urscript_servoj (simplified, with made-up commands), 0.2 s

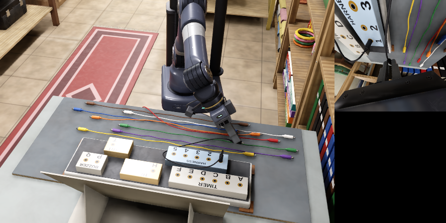R joints 0 37 60 36 66 77, 656 115 240, 32 53 -78, -94 7 -34, 11. Torso joints 296. Base. Camera 1467 -109 1022, -77 2 -64, 2 100 1
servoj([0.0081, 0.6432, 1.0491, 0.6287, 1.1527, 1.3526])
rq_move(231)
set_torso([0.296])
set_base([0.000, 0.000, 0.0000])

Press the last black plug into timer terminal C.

servoj([-0.0358, 0.6235, 0.9254, 0.4415, 1.2433, 1.3141])
rq_move(255)
set_base([0.000, 0.000, -0.0002])
